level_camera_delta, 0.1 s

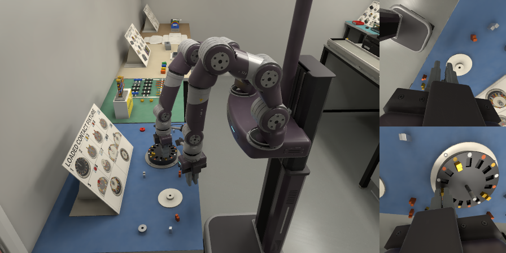R -113 814 973, 1 100 0, -34 0 94, 7. L 9 756 744, -1 100 0, -92 0 -39, 14. Base. Camera 877, 0 56 83, 100 0 0

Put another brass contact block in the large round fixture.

R500503500500500500493 L500500500500500500500 B500500500
